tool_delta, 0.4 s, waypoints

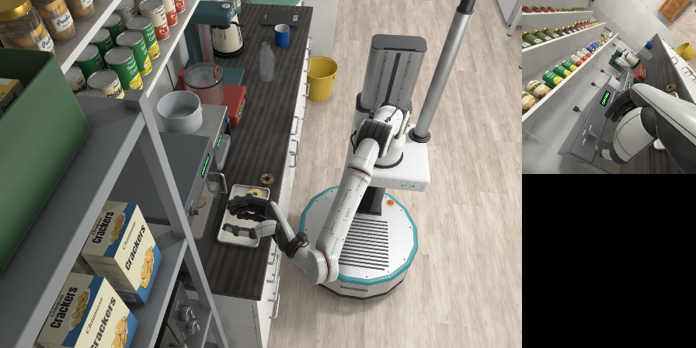R -125 984 659, -100 -1 9, 9 4 100, 58, tips 21 27 176, 30 106 178, 6 106 178, -18 106 172, -39 109 155. Camera 2177, -3 77 64, 100 4 0

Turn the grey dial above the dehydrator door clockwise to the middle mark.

done
